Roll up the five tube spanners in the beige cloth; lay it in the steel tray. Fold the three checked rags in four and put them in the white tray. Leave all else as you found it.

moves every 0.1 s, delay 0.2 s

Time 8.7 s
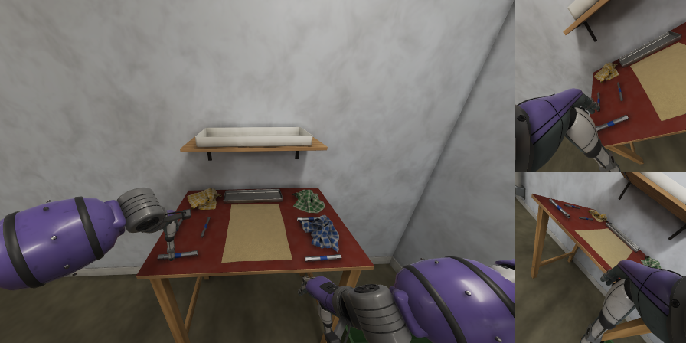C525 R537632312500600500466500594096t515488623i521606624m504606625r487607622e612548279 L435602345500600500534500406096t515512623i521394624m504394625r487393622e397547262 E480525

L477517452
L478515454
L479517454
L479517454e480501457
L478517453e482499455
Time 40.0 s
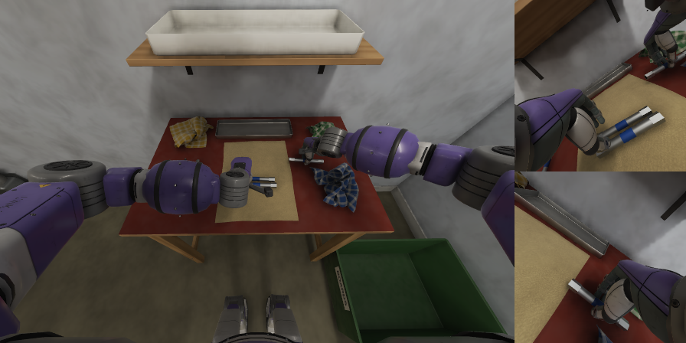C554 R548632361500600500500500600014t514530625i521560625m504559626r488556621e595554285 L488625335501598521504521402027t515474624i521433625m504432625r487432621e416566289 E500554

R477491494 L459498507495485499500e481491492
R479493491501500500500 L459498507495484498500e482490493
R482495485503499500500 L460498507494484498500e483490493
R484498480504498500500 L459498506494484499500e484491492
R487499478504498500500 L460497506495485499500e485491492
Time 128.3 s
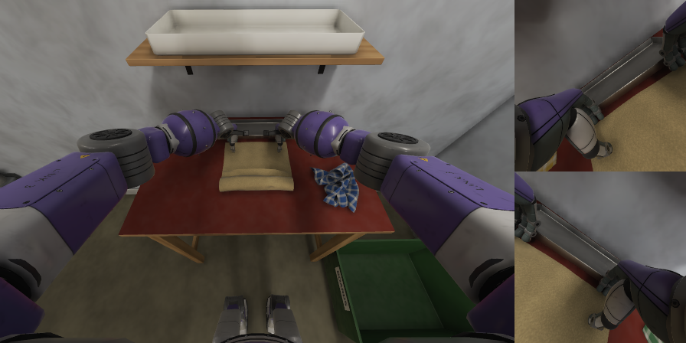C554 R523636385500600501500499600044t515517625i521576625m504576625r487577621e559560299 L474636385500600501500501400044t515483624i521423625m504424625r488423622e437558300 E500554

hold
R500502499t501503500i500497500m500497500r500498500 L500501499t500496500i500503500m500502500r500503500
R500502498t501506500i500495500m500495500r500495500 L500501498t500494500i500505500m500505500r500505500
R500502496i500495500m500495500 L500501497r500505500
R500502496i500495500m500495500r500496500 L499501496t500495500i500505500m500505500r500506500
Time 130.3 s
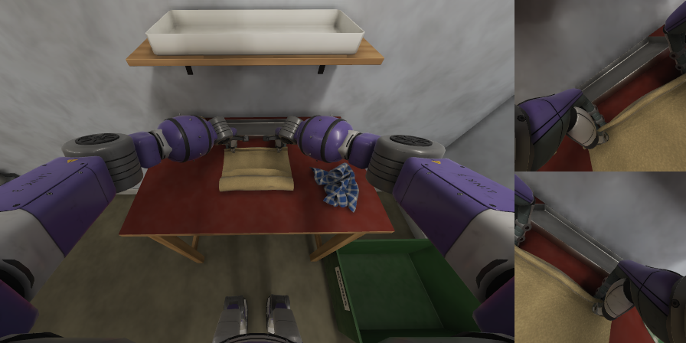C554 R523636380500600502500498600001t515536624i521551626m504553625r487557621e565560298 L474636380500600502500502400002t515464624i521446626m504447625r488451621e431559299 E500554

Rt501510497i499493497m500498498r500492500 Lt500496499i500502499m500501499
Rt502517494i498488495m500496497 Lt501489496i499507497m500503498
Rt503522492i498487494m500494497 Lt501482493i498511496m500505497
Lt502478492i498513495m500507497
R502501499
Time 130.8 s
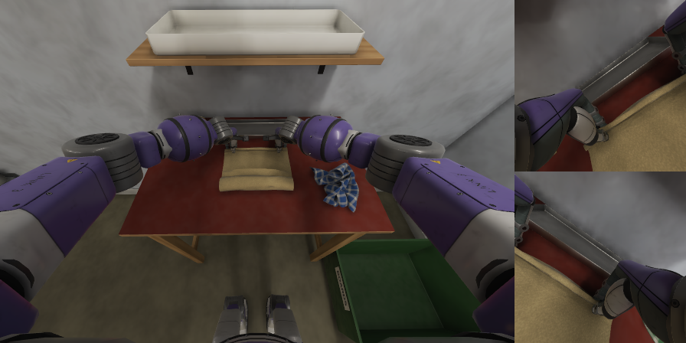C554 R523636380499600502500498600000t514535625i521549625m504549625r487548622e565560298 L474636380500600502500502400000t515463625i522449626m504450625r488453621e431559299 E500554

R502498498501500499500 L499497499501500500500
R502492496502500499500 L499492497502500500500
R501485495503500500500 L499485496503500500500
R501481493504500500500 L499481494504500501500
R501480491504500500500 L499479492504500501500
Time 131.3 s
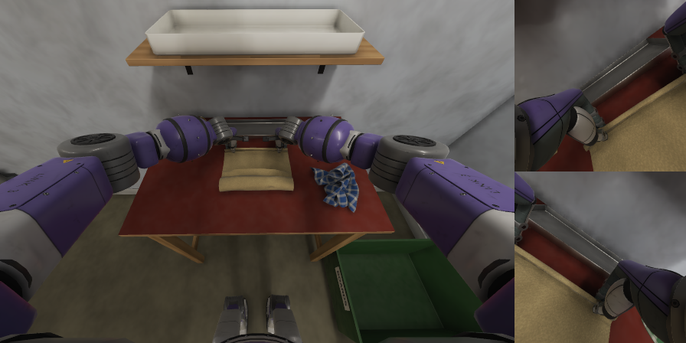C554 R523635379500600503500497600000t513536625i519550625m504548625r487547621e567560298 L474635379501600503500503400000t514462625i520449626m503451625r488453621e429559298 E500554

R501481489503500500500 L499480491504500500500
R501482488503500500500 L499481489503500500500
R501483487503500500500 L499483488503500500500e484492496
R501483486503500500500 L499483487503500500500
R501484486503500500500 L499483486503500500500
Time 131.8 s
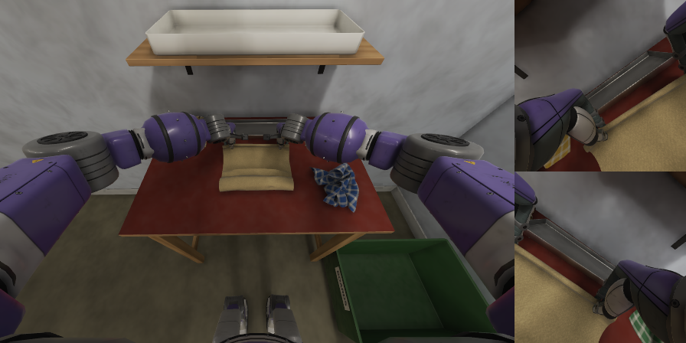C554 R523626375500600509500491600000t513536625i519550626m504548625r487547621e576557296 L474626376500600509500509400000t514462625i520449626m503451625r488453621e421556296 E500554

R501485485503500500500 L499484485503499500500
R501486484503500500500e514494495 L499485485503500500500
R501487483503500500500 L500488483503500500500
R501489482503500500500 L499489482504500500500
R500490480504500500500 L499490480504500500500
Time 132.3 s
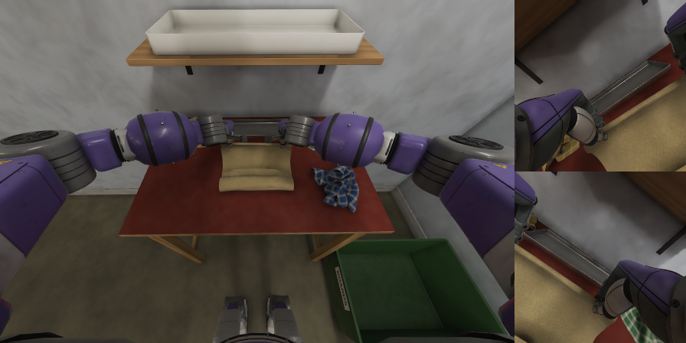C554 R523616367500599516500484599000t513536625i519550626m504548625r487547621e584555293 L474616367500599516500516401000t514462625i520449626m503451625r488453621e413553293 E500554

R501490480504500499500 L499490480504500500500
R501491480504500500500 L499491480504500500500e490498494
R501493480504500500500 L500493480504500500500
R501495478505500500500 L500495479505500501500
R500496478505500500500e508502492 L499497478505500501500
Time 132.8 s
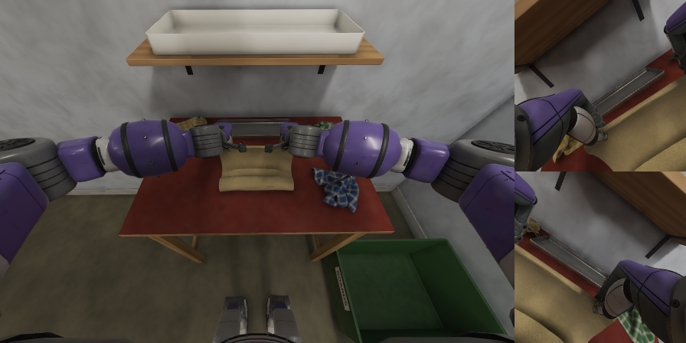C554 R523610358500597523500477597000t514536625i519551626m504548625r487547621e590555289 L474610358501597523500523403000t514462625i520449626m503451625r488453621e407553289 E500554

R500498478505500500500e507502492 L499497478505500500500
R500498479504500500500 L499498479504499500500
R501500482503500499500 L500499483503500500500
R501500488503500499500 L500500488502500500500
R500500494 L499500494502500500500
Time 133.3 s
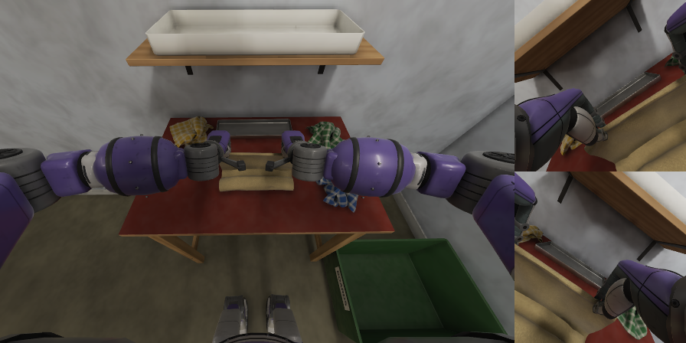C554 R523608347500595532500468595000t514536625i519551626m504548625r487547621e595557284 L474608347500595532500532405000t514462625i520449626m503451625r488453621e403555285 E500554

hold
hold
hold
hold
R500501498 L499502498
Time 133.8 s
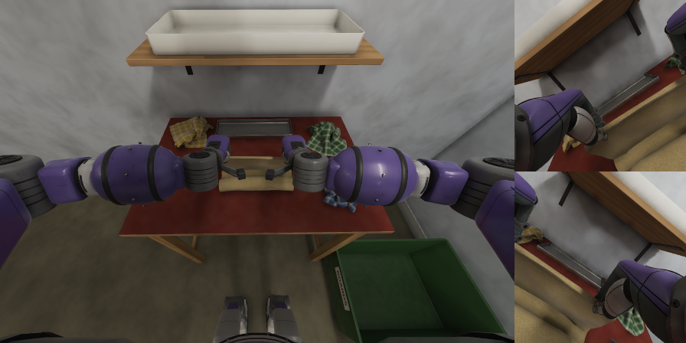C554 R523608343500594535500465594000t514536625i519551626m504548625r487547621e595558283 L474608344501594535500535406000t514462625i520449626m503451625r488453621e402556283 E500554

R500503495501500500500 L499503495501500500500
R501506491503500500500 L499506491502500501500
R501507488503500500500 L500507488503500501500
R501508486503500500500 L500508487504500500500e499506496
R501508486504500500500 L499508487504500500500
R500507487504500500500 L499507487504500500500
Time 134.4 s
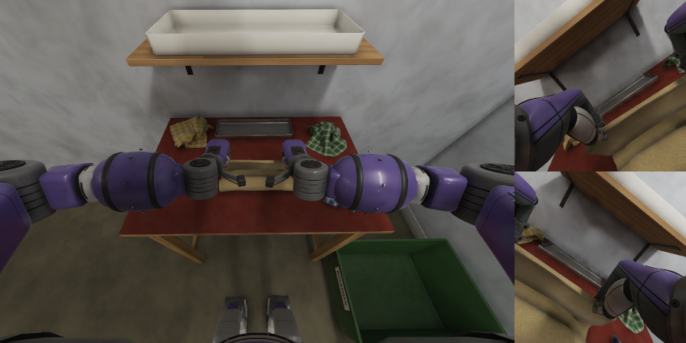C554 R523609341500593537500463593000t514536625i519551626m504548625r487547621e596560281 L474609341500593537500537407000t514462625i520449626m503451625r488453621e401558282 E500554

R501507488504500500500e501505495 L500508487503500500500
R501509488503500500500 L500509487503500500500
R501510488502500500500 L500510488503500500500
R500511488502500500500 L499511489
R500511489502500500500 L499511489502500501500
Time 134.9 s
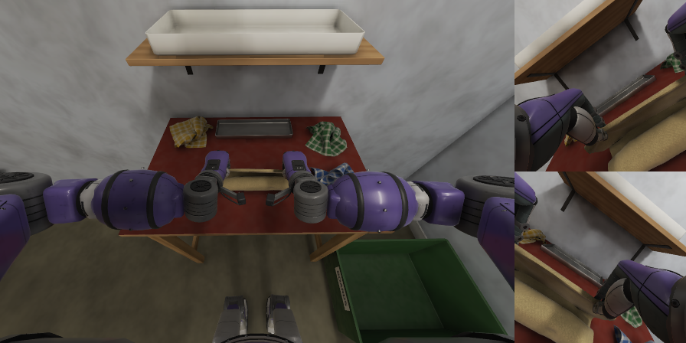C554 R523613333500590544500456590000t514536625i519551626m504548625r487547621e596564278 L474613334500590543500543410000t514462625i520449626m503451625r488453621e401562279 E500554

R501511489502500499500 L499512489502500501500
R501511490502500499500 L500512489502500500500
R501512490 L500512491
R501513491501500500500 L500513491501500500500
R500513493 L500513493e503505498
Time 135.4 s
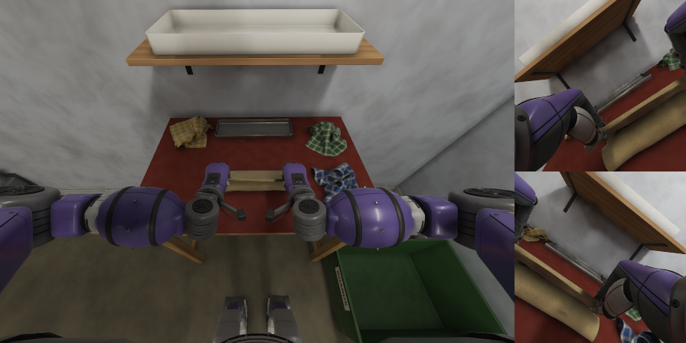C554 R523618328500588547500453588000t514536625i519551626m504548625r487547621e596568274 L474618328500588547500547412000t514462625i520449626m503451625r488453621e401566275 E500554

R500514494 L499514493e503504499
R500514495 L499514496
R500515495e498504499 L499516496
R501515497 L499515497
R501514500 L500515498
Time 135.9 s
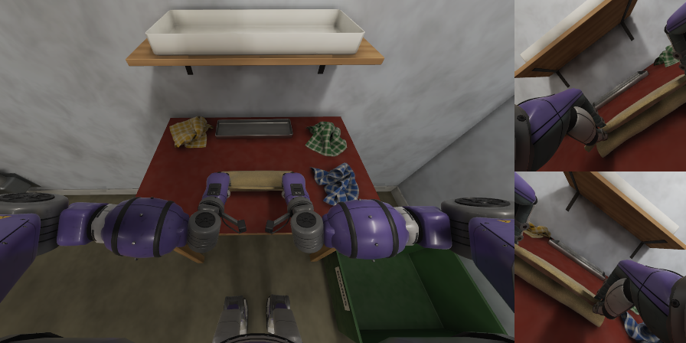C554 R523625324500588548500452588000t514536625i519551626m504548625r487547621e595572272 L474625324501588548500548412000t514462625i520449626m503451625r488453621e402569274 E500554

R501513500 L500512500
R501509500 L500509500
R500505500 L499506500
hold
hold
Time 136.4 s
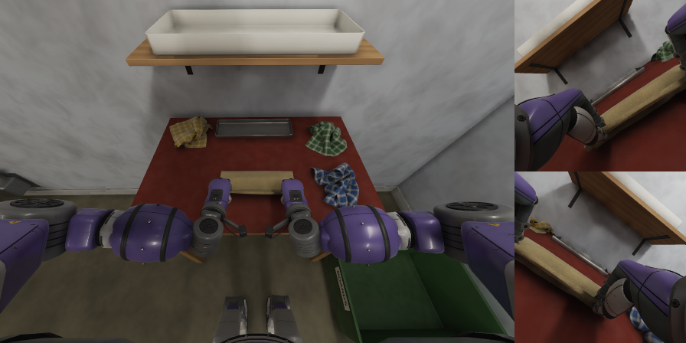C554 R523631323500588548500452588000t514536625i519551626m504548625r487547621e594574271 L474631323501588548500548412000t514462625i520449626m503451625r488453621e404572273 E500554

hold
Rt503517494i501489496m501499499r500502501 Lt502483494i500510496m501503498r499497501
R501500500499500500500t502505498i502502500m500509501r500510501 L499500500499500500500t501496498i501498500m501492500r499488502
R501500499498500500500t501490499i502516500m500520501r499518501 L499500499498500500500t501512499i501484501m501480501r499476502
R500500498497500500500t501484500i500521500m500517500r500519500 L500500498497500500500t500517500i500481501m501477501r500478500
R500500498497500500500t500483500i500521498m500516500r501513499 L501500498497500500500t500520500i499478499m500484500r501485499
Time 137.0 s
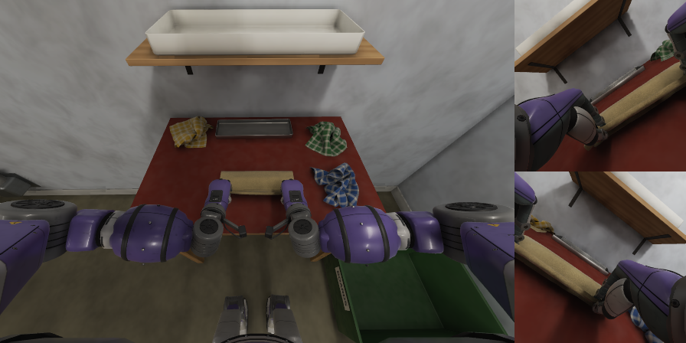C554 R523632323500588547500453588001t515537624i521552626m504553625r487552622e594574271 L474632323501588547500547412000t515461624i521447626m503447625r487447623e404572273 E500554

R500500498497500500500t500491500i500511499r501510499 L501500498497500500500t500510500i499490498m500493499
R500500498497500500500 L500500498497500500500i500497499
R499500498497500500500 L500500498497500500500
R499500498497499500500r500502500 L500499498497500500500
R500500498497499500500 L500500498497500500500
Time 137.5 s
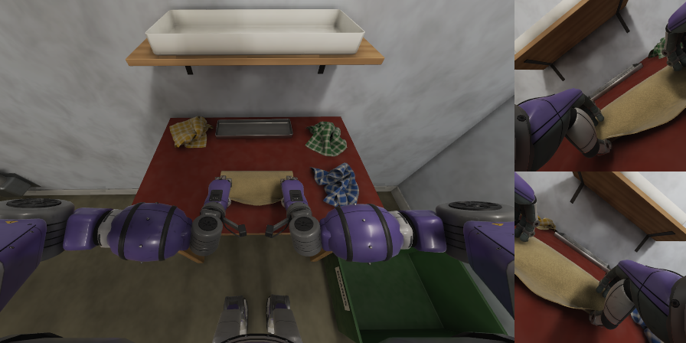C554 R523632322500590543500457590036t515521624i521573625m504572625r488572621e594573271 L474632322500590543500543410037t515479624i521427625m504428625r488427622e403572273 E500554

R501499499498500500500
R500500499 L500500499499500500500
L500500499499500500500
hold
hold
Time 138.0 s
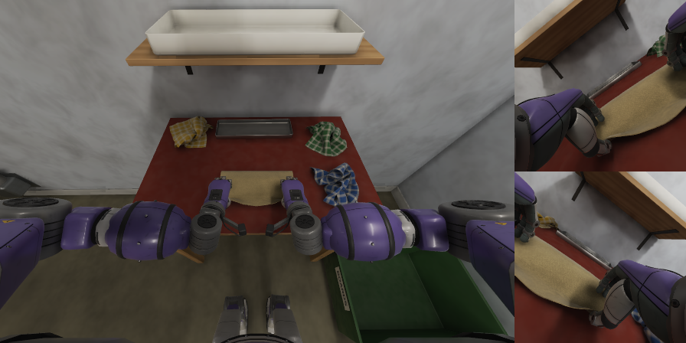C554 R523632321500592539500461592037t515521624i521573625m504572625r488573621e595573271 L474632321500592539500539408037t515479624i521427626m504428625r488427622e402571273 E500554

hold
R500501502498500500500 L500501501498500500500
R500502503496500500500 L500502503496500500500
R500503504495500500500 L500503504495500500500
R500503504495500500500 L500503503496500500500e501495506
R500503503495500500500 L501503503496500500500
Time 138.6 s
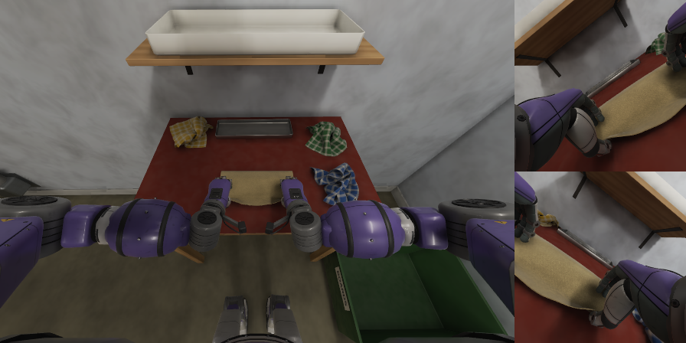C554 R523632321500593536500464593037t515521624i521573625m504572625r488573621e595572272 L474632322500593536500536407037t515479624i521427626m504428625r488427622e402570273 E500554

R500503503496500500500 L501503503496500500500
L500502502497500500500
R500500501499500500500
Re500497503
hold
